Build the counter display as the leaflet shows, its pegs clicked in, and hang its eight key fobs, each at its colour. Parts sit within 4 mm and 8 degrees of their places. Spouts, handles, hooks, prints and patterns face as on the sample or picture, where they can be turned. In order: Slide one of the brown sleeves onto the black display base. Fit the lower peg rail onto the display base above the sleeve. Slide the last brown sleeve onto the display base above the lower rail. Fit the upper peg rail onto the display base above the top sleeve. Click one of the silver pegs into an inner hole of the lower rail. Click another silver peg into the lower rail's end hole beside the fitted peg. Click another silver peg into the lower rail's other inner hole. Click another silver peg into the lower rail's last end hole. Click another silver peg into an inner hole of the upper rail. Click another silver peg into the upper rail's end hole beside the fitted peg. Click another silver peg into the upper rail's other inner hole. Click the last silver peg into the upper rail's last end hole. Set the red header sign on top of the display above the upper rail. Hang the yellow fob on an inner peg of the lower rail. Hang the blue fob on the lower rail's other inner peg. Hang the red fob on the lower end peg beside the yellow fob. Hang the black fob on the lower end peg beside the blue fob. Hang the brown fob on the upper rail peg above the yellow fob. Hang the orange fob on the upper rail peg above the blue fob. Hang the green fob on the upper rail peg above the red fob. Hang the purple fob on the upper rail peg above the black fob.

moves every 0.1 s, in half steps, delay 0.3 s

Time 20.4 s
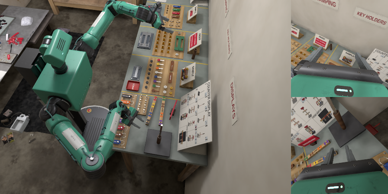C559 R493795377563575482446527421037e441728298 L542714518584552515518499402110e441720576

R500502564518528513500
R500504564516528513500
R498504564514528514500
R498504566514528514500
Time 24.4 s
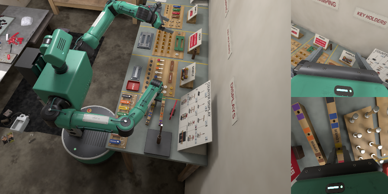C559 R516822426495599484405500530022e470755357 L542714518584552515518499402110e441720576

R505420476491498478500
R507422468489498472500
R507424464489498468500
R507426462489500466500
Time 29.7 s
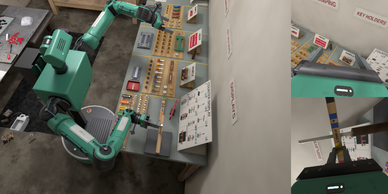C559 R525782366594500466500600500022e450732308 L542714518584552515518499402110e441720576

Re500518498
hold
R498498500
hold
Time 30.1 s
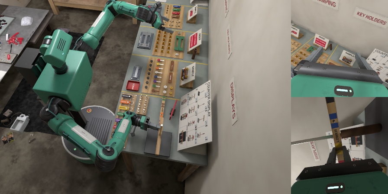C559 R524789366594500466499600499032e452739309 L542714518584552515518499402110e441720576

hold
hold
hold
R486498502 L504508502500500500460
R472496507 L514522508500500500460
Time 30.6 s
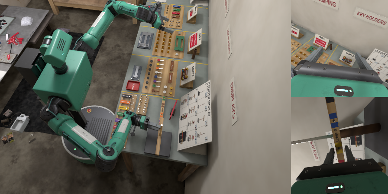C559 R524789366594500466500600499036e452740309 L542714518584552515518499402110e441720576

R454494510 L527544515500500500460
R444486508e498494498 L539560521500500498463
R450470496 L545572524
R463452477 L547578526
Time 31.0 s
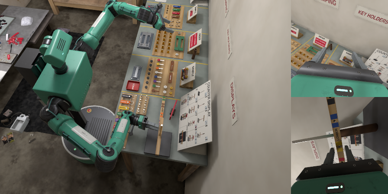C559 R520789367594500466499600499036e452741309 L545718519584552515518499402076e441721576

R478436457 L549578524
R492424442e440446444 L549576524e514516496
R498416436e430442442 L549578524e514512494
R500414436e422450443 L549578524
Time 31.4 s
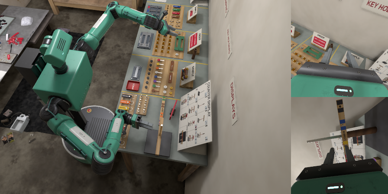C559 R511781365594500466499600499036e448737305 L556735525584551515518499402050e442727577

R500414434e418456447 L549578526
R500414434e416462453 L549576526
R500414436 L549578526
R500414436 L549578526
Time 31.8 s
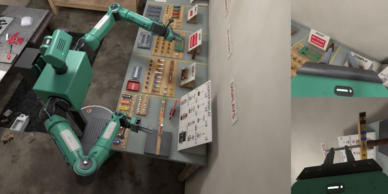C559 R511763351594500466499600500036e433725292 L567753531584551516519500402050e444731576

R500414436 L549576524
R500416434e423486473 L549578526
R500416436e429486478 L551578526
R500414436e437494482 L549576526
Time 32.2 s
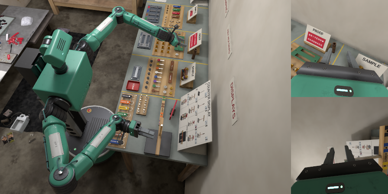C559 R511744337594501466499600500036e413719282 L579771538584551516519500402050e450735573

R500414436e441498484 L547572524
R498416434 L543566523502500498500
R498414436 L533548517
R500414436 L518528509
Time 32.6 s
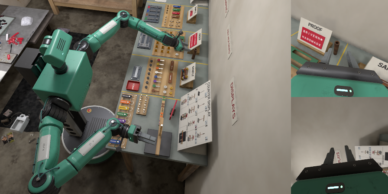C559 R512725323594501466499600500036e397716276 L590789544584551516519500402050e458740568

R498418438 L506510504
R498424444e480488501
R499442458
R497464474
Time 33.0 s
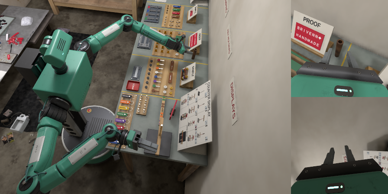C559 R513707308594501466499600500036e386717274 L597799547585550516519501402050e464744563

R498484488
hold
hold
hold
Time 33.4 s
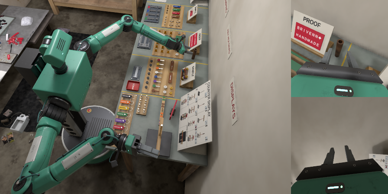C559 R513696300594500466500600500036e382716273 L597799547585550516519501402050e464745562

hold
hold
L498496502
hold
L498496502
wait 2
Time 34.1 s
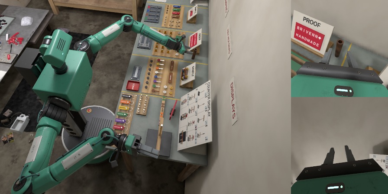C559 R513696300594500466500600500036e382716273 L597799547585550516519501402050e464745562

L508504502
L520512503
L538522507
L550532510
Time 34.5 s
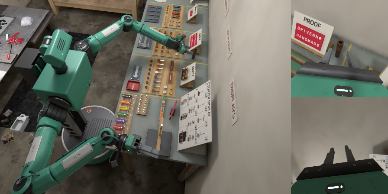C559 R513696300594500466500600500036e382716273 L597799548585550516519501402050e464744562

L550532510
L542524509
L528512505
L512506504
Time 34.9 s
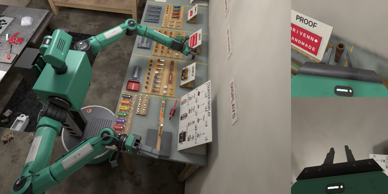C559 R513696300594500466500600500036e382716273 L607805549585550516518501402050e471747555

L502500502
hold
hold
L498498500498500500460
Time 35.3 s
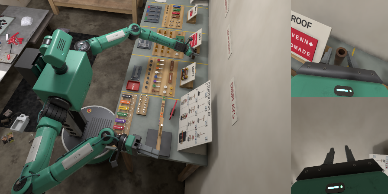C559 R513696300594500466500600500036e382716273 L612808551585550516518501402050e477751546

L498498498498500500460
L496498498500500500460
hold
L496494500
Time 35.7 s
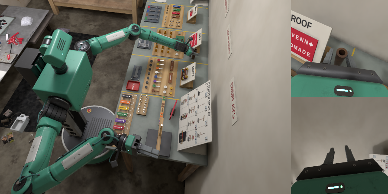C559 R513696300594500466500600500036e382716273 L613808551585550516519500402031e477751546

L496480500
L496460496
L487442482500502500500
L479430467500504500500e485456521
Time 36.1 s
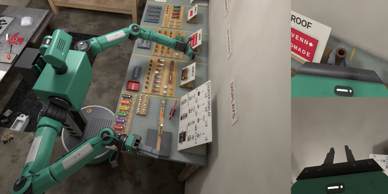C559 R513696300594500466500600500036e382716273 L613807551585550516518500402024e477751546

L468432445500506500500e483452523
L459438427500508502500e481460523
L457442421500508502500
L459442419500508500500
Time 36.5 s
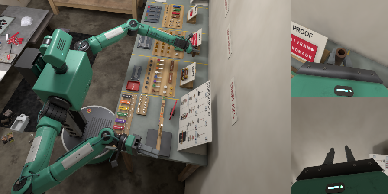C559 R513696300594500466500600500036e382716273 L610794545585550514517500401024e475744550

L459442419500510500500
L457440419500510502500
L457440419498508502500
L457442419498508502500
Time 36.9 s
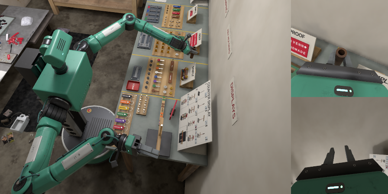C559 R513696300594500466500600500036e382716273 L601782528586551509510500401024e470736556

L459442419500510500500e502472492
L459440419500510500500e502468490
L457442421500508502500e504468486
L457442421500508502500e505470484
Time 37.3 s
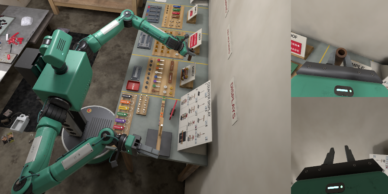C559 R513696300594500466500600500036e382716273 L592769509585552503504500400024e467730557

L459442419500510500500e507474482
L459442419500510500500e509470478
L457442421500508500500e509470476
L457440421500508500500e511470472
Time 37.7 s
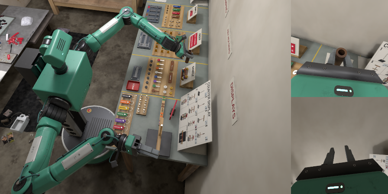C559 R513696300594500466500600500036e382716273 L584756491585552497497500400024e467723555

L457440421500510500500e511466468
L457442419500510500500
L457442421500508500500
L457444421498508500500
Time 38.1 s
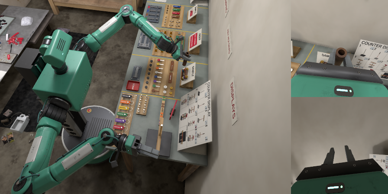C559 R513696300594500466500600500036e382716273 L575744473585552491490500401024e468716551

L457454419498510500500
L455462417500510500500e512468454
L453474414500508500500e514468449
L453482412500508500500e516474447
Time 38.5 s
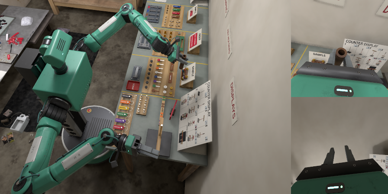C559 R513696300594500466500600500036e382716273 L566732455584552485483499401024e470709543

L451492410500510500500e518480445
L451500408500510500500e518484441
L451502408500508500500
L449500408498508498500
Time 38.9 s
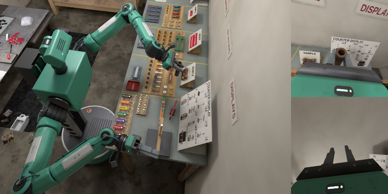C559 R513696300594500466500600500036e382716273 L556726435583553480477500403024e473702533

L449500408498510498500
L451500408500510500500e512486430
L451500410500508500500e509484426
L449498410500508498500e507488426
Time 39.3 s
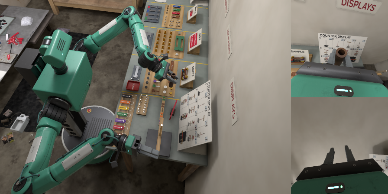C559 R513696300594500466500600500036e382716273 L545727414581552474470499405024e477698520

L449500408498510498500e505492424
L451500408498510498500
L451500410500510500500
L451500410500508500500
